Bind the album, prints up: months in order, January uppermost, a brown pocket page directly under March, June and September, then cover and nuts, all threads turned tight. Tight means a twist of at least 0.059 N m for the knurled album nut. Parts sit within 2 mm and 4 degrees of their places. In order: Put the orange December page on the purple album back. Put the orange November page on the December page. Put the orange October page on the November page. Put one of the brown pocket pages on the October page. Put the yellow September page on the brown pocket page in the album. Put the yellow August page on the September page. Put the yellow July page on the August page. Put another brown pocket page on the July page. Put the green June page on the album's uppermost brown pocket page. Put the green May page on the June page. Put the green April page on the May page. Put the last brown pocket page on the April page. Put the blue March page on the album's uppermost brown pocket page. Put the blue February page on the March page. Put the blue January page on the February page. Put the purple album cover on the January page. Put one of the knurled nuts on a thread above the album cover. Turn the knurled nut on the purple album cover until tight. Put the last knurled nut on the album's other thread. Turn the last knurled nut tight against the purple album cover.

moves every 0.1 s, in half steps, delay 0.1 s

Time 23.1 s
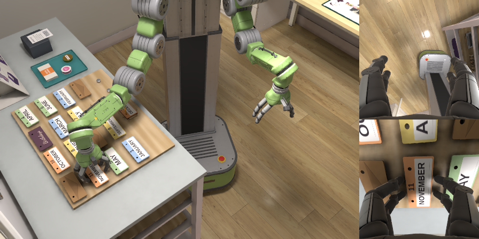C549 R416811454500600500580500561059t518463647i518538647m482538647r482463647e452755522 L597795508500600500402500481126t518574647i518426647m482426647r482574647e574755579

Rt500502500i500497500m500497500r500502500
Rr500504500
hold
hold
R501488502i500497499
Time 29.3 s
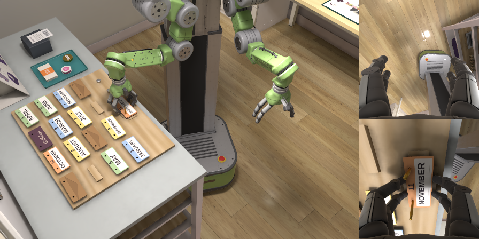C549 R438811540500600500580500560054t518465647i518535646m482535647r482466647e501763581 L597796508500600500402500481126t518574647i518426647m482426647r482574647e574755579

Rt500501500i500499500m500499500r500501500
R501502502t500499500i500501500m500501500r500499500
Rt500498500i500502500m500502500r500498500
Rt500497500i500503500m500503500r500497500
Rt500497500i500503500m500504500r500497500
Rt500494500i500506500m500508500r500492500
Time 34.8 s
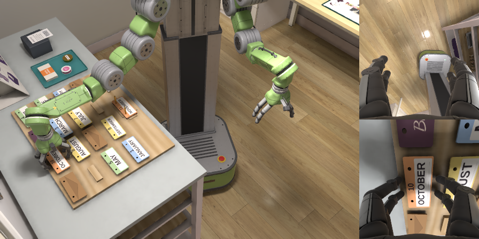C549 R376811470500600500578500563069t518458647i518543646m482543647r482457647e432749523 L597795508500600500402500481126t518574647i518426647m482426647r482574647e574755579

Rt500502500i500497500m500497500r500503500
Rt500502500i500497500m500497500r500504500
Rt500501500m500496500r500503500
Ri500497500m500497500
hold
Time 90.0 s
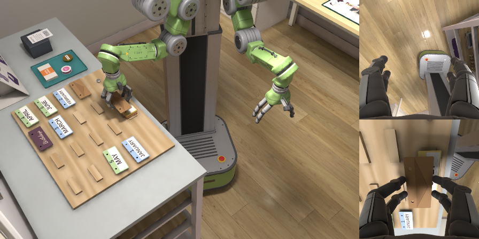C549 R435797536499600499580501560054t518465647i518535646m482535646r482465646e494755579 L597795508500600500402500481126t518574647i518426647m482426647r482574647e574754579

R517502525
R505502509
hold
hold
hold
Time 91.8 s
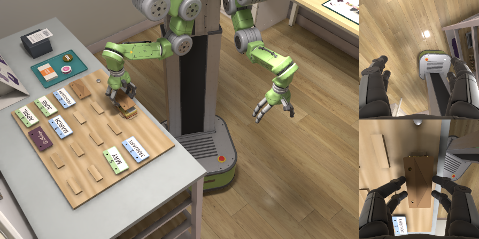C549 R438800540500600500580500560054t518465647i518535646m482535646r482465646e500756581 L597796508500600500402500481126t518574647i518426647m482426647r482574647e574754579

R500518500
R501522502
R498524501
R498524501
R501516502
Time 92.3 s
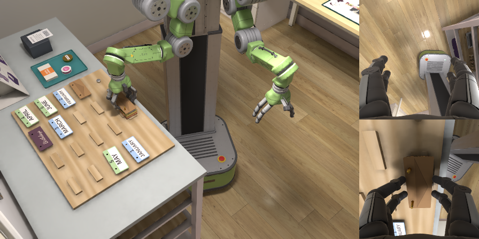C549 R438806540500600500580500560054t518465647i518535646m482535646r482465646e500758582 L597796509500600500402500481126t518574647i518426647m482426647r482574647e574754579

R501506502
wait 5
Rt500501500i500499500m500498500r500501500
Rt500500499i500499500m500499500r500501500
Rt500499500i500501500m500501500r500499500
Rt500498500i500502500m500502500r500498500
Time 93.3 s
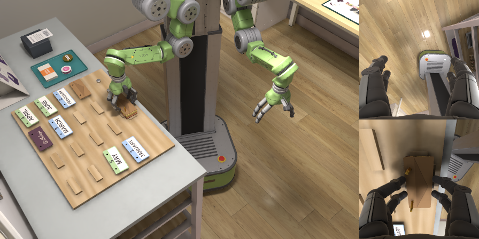C549 R438807540500600500580500560055t518465647i518535646m482536647r482465646e501759582 L597796508500600500402500481126t518574647i518426647m482426647r482574647e574754579

Rt500497500i500503500m500503500r500497500
Rt500497500i500503500m500504500r500497500
Rt500494500i500505500m500505500r500494500
hold
Rt500497500
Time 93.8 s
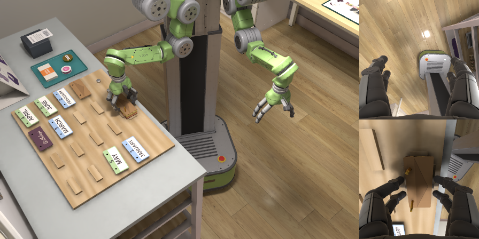C549 R438807540500600500580500560062t518461647i518539646m482539647r482461646e501759582 L597796508500600500402500481126t518574647i518426647m482426647r482574647e574754579

hold
hold
hold
R498488501
R498468501e494500494
R485454502e485498481
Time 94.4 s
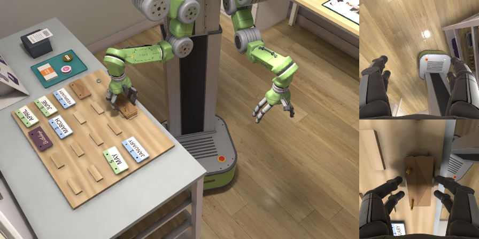C549 R438805540500600500580500560068t518458647i518541646m482542647r482458646e501759582 L597795508500600500402500481126t518574647i518426647m482426647r482574647e574754579

R457448502499498498500
R430460503
R410482503500498500500
R399496505
R395502505
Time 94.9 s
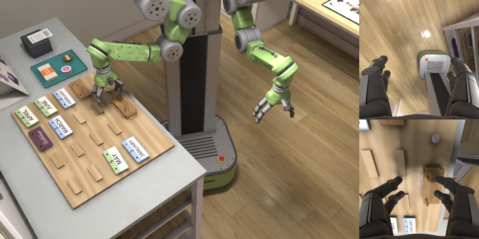C549 R421796541501600500579500562068t518458647i518542646m482542647r482458646e490756572 L597796508500600500402500481126t518574647i518426647m482426647r482574647e574754579

R395506505501498502500
R397508506e418494473
R399510505e417494476
R399512505499498503500e415500480
R399514505e414500483
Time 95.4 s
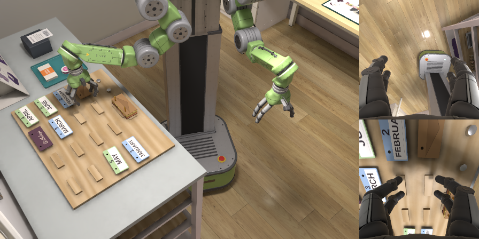C549 R390799543502600500578499563068t518458647i518542646m482542647r482458646e461755562 L597796508500600500402500481126t518574647i518426647m482426647r482574647e574754579

R398514503
R398514503
R398514503499498503500
R398514503
R401514504
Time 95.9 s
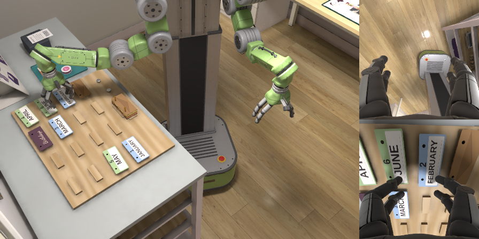C549 R362803544502600500577498564068t518458647i518542646m482542647r482458646e436752558 L597795508500600500402500481126t518574647i518426647m482426647r482574647e574754579

R417516504
R441520502
R468516500
R488508500
hold
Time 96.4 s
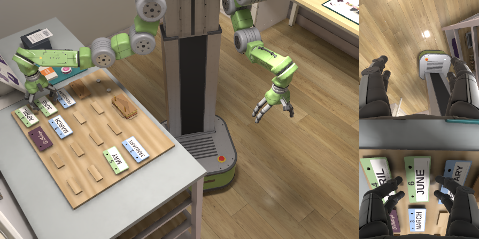C549 R348807544501600500577499564068t518458647i518542646m482542647r482458646e424749557 L596795508500600500402500481126t518574647i518426647m482426647r482574647e574754579

R503500501499498503500
hold
hold
hold
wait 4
R503496501
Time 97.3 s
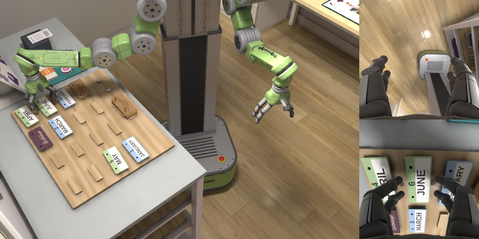C549 R348807544500600500576500564068t518458647i518542646m482542647r482458646e424750557 L597795508500600500402500481126t518574647i518426647m482426647r482574647e574754579

hold
hold
hold
R503510501
R503520501
R503520501
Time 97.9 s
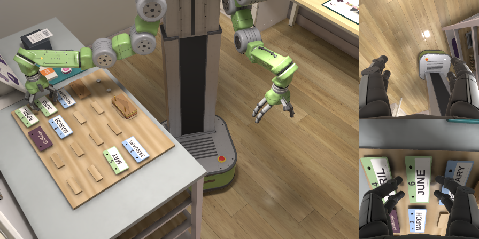C549 R349808544500600500576500564068t518458647i518542646m482542647r482458646e424750557 L597795508500600500402500481126t518574647i518426647m482426647r482574647e574754579

R502514499501502502500
hold
R501502502500500500500
hold
hold
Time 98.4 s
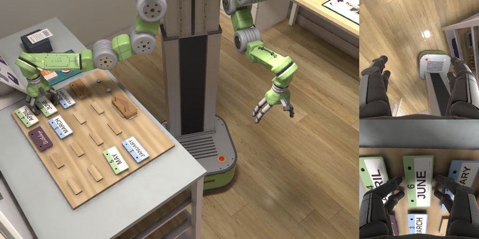C549 R349811544500600500577500564068t518458647i518542646m482542647r482458646e425751557 L597795508500600500402500481126t518574647i518426647m482426647r482574647e574754579

R504498502t500503500i500497500m500497500r500503500
Rt500508500i500491500m500492500r500509500
Rt500502500i500498500m500498500r500502500
Rt500502500i500497500m500497500r500503500
Rt500504500i500497500m500497500r500503500
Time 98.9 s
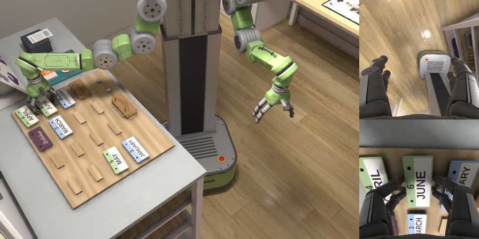C549 R349811544500600500577500564058t518463647i518536646m482537647r482463646e425751557 L597795508500600500402500481126t518574647i518426647m482426647r482574647e574754579

Ri500495500m500495500r500505500
Rt500505500m500495500r500505500
Rt500501500i500499500m500499500r500501500
R501496502t500502500i500497500m500497500r500502500
R501482502
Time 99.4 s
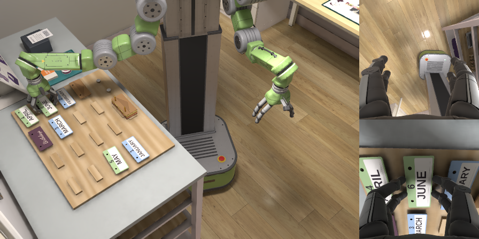C549 R349811544500600500577500564054t518465647i518535646m482535647r482465647e425751557 L597795508500600500402500481126t518574647i518426647m482426647r482574647e574754579

R503464501
R513440499t500502499
R531428501
R562446499500502500500
R593474497
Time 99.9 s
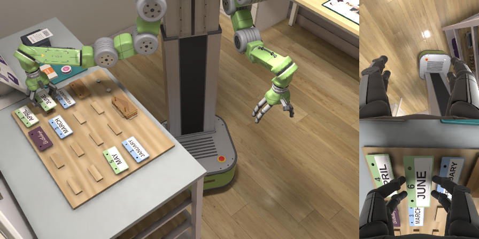C549 R352800544499600500577500564054t518465647i518535647m482535647r482465647e427748557 L596795508500600500402500481126t518574647i518426647m482426647r482574647e574754579

R606492496
R609498497
R609500497501502497500
R608502495
R608502495
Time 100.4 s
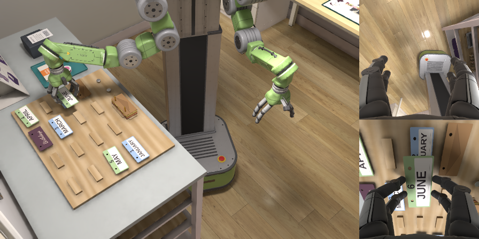C549 R381796542498600500578501563054t518465646i518535647m482535647r482465647e457754561 L597795508500600500402500481126t518574647i518426647m482426647r482574647e574754579

R607502498
R609502497501502497500
R609500497
R609502497
R607502498498502497500
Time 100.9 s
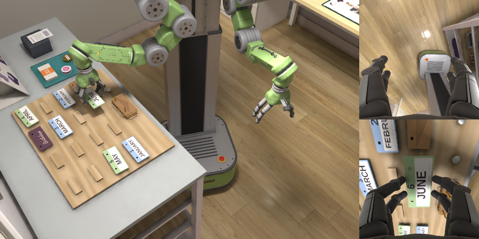C549 R407797541499600500579501562054t518465646i518535647m482535647r482465647e478756566 L597796508500600500402500481126t518574647i518426647m482426647r482574647e574754579

R607502498
R602502497
R582502499501500497500
R559502498
R532502500
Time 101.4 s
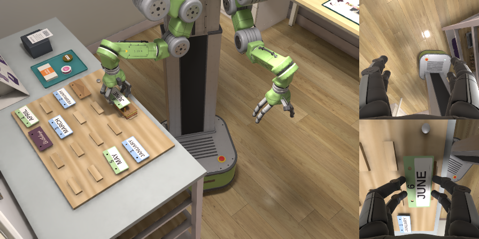C549 R436797540499600500579501561054t518465646i518535647m482535647r482465647e499755581 L597796509500600500402500481126t518574647i518426647m482426647r482574647e574754579

hold
hold
hold
hold
hold
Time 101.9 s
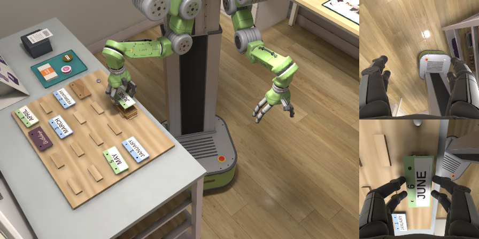C549 R438797540500600500579500561054t518465646i518535647m482535647r482465647e500755581 L597796508500600500402500481126t518574647i518426647m482426647r482574647e574754579

hold
R498502501
R497502499
Re496522498
R500500500e496518498
Re496510498
hold
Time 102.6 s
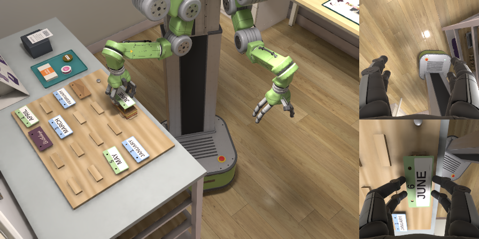C549 R438797540500600500579500561054t518465646i518535647m482535647r482465647e499757581 L597795508500600500402500481126t518574647i518426647m482426647r482574647e574754579

hold
R498504501
R498508501
R500510500
R500514500
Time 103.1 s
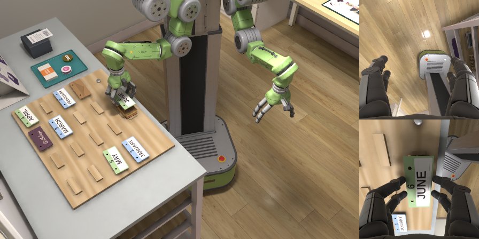C549 R438798540500600500579500561054t518465646i518535647m482535647r482465647e499757581 L597795509500600500402500481126t518574647i518426647m482426647r482574647e574754579

R498514501
R499516503
R501518502
R500522500
R498524501
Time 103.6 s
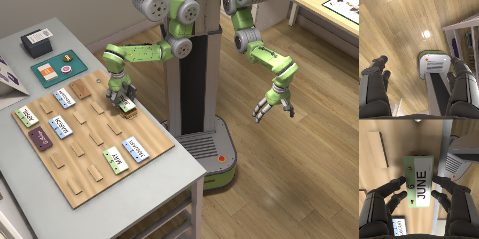C549 R438803540500600500579500561054t518465646i518535647m482535647r482465647e500761581 L597795508500600500402500481126t518574647i518426647m482426647r482574647e574754579

R500520500
R500510500
hold
hold
hold
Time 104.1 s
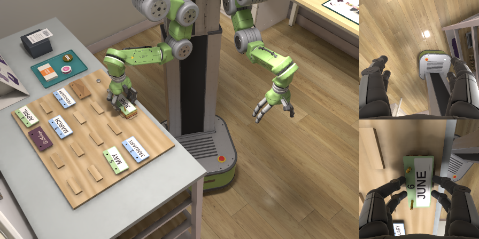C549 R438806540500600500579500561054t518465646i518535647m482535647r482465647e500762582 L597795508500600500402500481126t518574647i518426647m482426647r482574647e574754579

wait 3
Rt500501500i500499500m500499500r500501500
Rt500501500i500499500m500499500r500501500
Rt500499500i500501500m500501500r500499500
Rt500498500i500502500m500502500r500498500
Rt500497500i500503500m500503500r500497500
Rt500497500i500503500m500503500r500496500
Rt500495500i500506500m500506500r500495500
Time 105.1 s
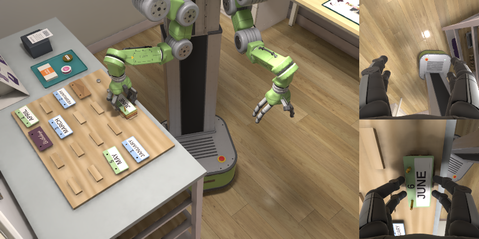C549 R438806540500600500579500561059t518463646i518537647m482537647r482463647e500762582 L597796508500600500402500481126t518574647i518426647m482426647r482574647e574754579

hold
Rt500497500
Ri500501500
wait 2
R499488503
R498466501
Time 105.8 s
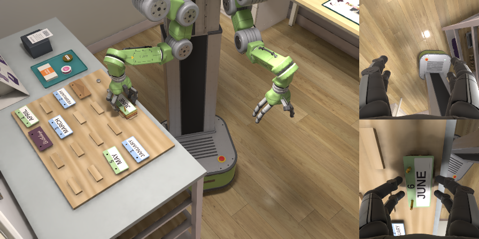C549 R438806540500600500579500561068t518458646i518542647m482542647r482458647e500762582 L597796508500600500402500481126t518574647i518426647m482426647r482574647e574754579

R487454489
R463454473
R445468453500502500500
R436486433500504500500
R449500419500504500500e425500453
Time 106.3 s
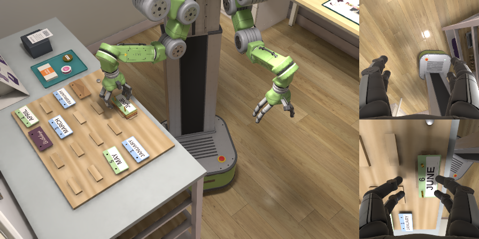C549 R431797534500600500580500560068t518458646i518542647m482542647r482458647e491758576 L597796509500600500402500481126t518574647i518426647m482426647r482574647e574754579

R477508407500504500500e441498462
R503512401498504501500e455500466
R518514402497506502500e463506464
R523514404
R524514401497504499500
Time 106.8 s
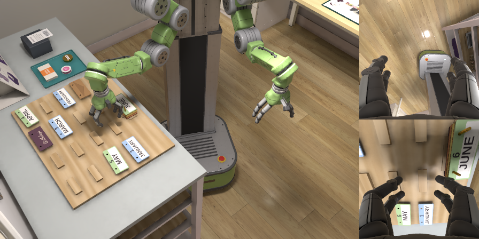C549 R426799509500600501582499557068t518458646i518542647m482542647r482458647e475758564 L597796508500600500402500481126t518574647i518426647m482426647r482574647e574754579

R524514401497504499500
R524514401498504501500
R522514402498504501500
R522514402497504499500
R519516417497504499500
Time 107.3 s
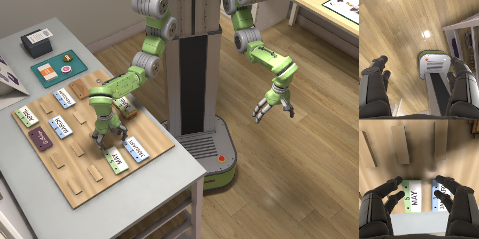C549 R432803482500600501584499554068t518458646i518542647m482542647r482458647e466760547 L597796508500600500402500481126t518574647i518426647m482426647r482574647e574754579

R514520444
R508518470
hold
R501502502
hold
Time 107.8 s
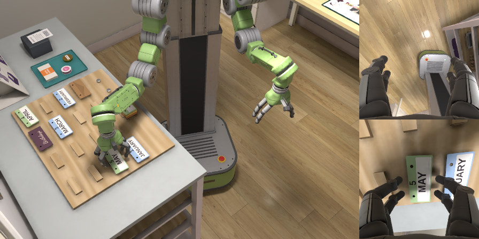C549 R435807468500600501585499552068t518458646i518542647m482542647r482458647e464761537 L597796508500600500402500481126t518574647i518426647m482426647r482574647e574754579

hold
hold
R501498502
hold
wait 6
R502510503
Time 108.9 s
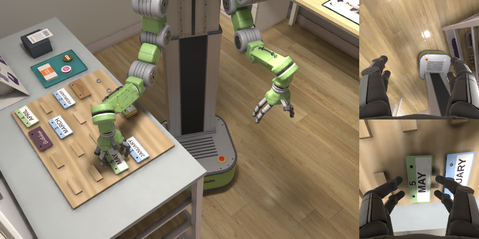C549 R435807468500600500585500552068t518458646i518542647m482542647r482458647e464761537 L597796508500600500402500481126t518574647i518426647m482426647r482574647e574754579

R503520505498500501500
R502520503
R501514502
hold
R501500502
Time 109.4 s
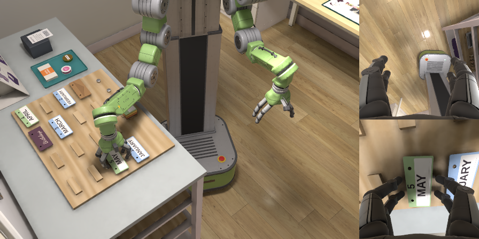C549 R435811468500600500585500552068t518458646i518542647m482542647r482458647e464763538 L597796508500600500402500481126t518574647i518426647m482426647r482574647e574754579

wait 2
Rt500506500i500494500m500495500r500506500
Rt500511500i500489500m500489500r500511500
Rt500502500i500497500m500497500r500503500
Rt500502500i500497500m500496500r500503500
Rt500502499i500497499m500497499r500503499
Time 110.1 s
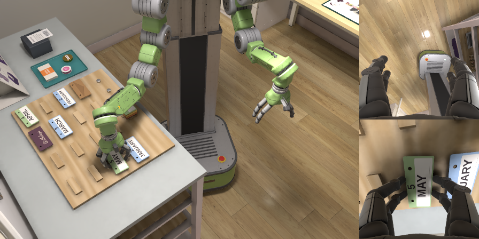C549 R435811468500600500585500552055t518464646i518536647m482536647r482465647e464764538 L597796508500600500402500481126t518574647i518426647m482426647r482574647e574754579

hold
Rt500502500
hold
R499490503
R499474503
R499452510
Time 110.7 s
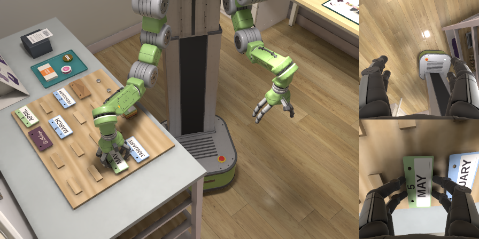C549 R435810468500600500585500552054t518465647i518535646m482535646r482465646e464763538 L597796508500600500402500481126t518574647i518426647m482426647r482574647e574754579

R496430521
R486434545500498500500
R478460577502496499500
R471484598502496499500
R468494604500496500500
